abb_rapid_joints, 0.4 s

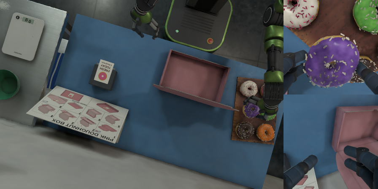R joints 21 -4 135 -7 -103 -111, 456 -301 232, 38 40 -83, -17 92 36, 43, tips 0 -30 145, 12 29 147, -12 29 146. L joints 8 16 89 -22 -69 -129, 634 316 100, 16 -12 -98, 59 81 0, 74, tips 0 45 146, 12 -46 147, -12 -45 147. Torso joints 679. Base. Camera 768 -239 1377, -3 -1 -100, -29 96 0
T_ROB_R: MoveAbsJ [21.0,-3.5,135.4,-6.8,-103.0,-110.7], vmax, fine, tool0;
T_ROB_R: g_MoveTo 42.7;
T_ROB_R: Set_thumb [0.0,-30.3,145.1];
T_ROB_R: Set_index [11.5,29.4,146.7];
T_ROB_R: Set_middle [-11.5,29.5,146.4];
T_ROB_L: MoveAbsJ [7.8,15.5,89.2,-22.0,-69.5,-128.6], vmax, fine, tool0;
T_ROB_L: g_MoveTo 73.6;
T_ROB_L: Set_thumb [0.0,45.5,145.6];
T_ROB_L: Set_index [11.5,-45.7,146.8];
T_ROB_L: Set_middle [-11.5,-44.8,146.8];
Set_torso [678.6];
Set_base [0.0,0.0,0.0];

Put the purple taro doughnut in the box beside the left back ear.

T_ROB_R: MoveAbsJ [20.9,-3.5,135.4,-6.9,-102.9,-110.7], vmax, fine, tool0;
T_ROB_R: g_MoveTo 42.8;
T_ROB_R: Set_thumb [0.0,-30.6,145.2];
T_ROB_R: Set_index [11.5,29.5,146.7];
T_ROB_R: Set_middle [-11.5,29.5,146.5];
T_ROB_L: MoveAbsJ [-3.2,9.2,99.3,-22.3,-73.5,-129.1], vmax, fine, tool0;
T_ROB_L: g_MoveTo 58.4;
T_ROB_L: Set_thumb [0.0,42.1,145.5];
T_ROB_L: Set_index [11.5,-43.6,146.8];
T_ROB_L: Set_middle [-11.5,-43.1,146.8];
Set_base [0.0,0.1,0.0];
